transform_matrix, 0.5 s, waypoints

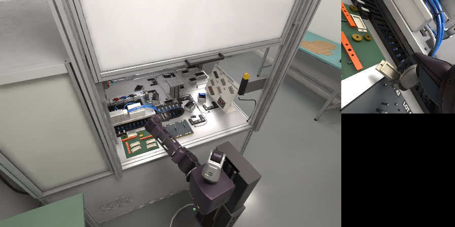R 1 -713 75, -7 -2 -100, 26 -96 0, 15, tips 13 20 104, 12 58 105, 5 38 53, -8 34 48, -18 34 44. Base. Camera 428 302 1252, -34 -64 -69, -88 47 0
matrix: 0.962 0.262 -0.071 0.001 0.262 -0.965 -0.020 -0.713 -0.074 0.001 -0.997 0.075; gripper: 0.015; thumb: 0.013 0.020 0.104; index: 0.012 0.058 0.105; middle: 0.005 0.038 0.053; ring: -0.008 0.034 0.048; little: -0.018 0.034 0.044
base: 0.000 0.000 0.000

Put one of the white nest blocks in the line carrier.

matrix: 0.996 -0.067 -0.061 -0.047 -0.066 -0.998 0.012 -0.699 -0.062 -0.008 -0.998 0.077; gripper: 0.000; thumb: 0.014 0.035 0.101; index: 0.015 0.044 0.101; middle: 0.005 0.037 0.053; ring: -0.008 0.035 0.048; little: -0.018 0.035 0.043
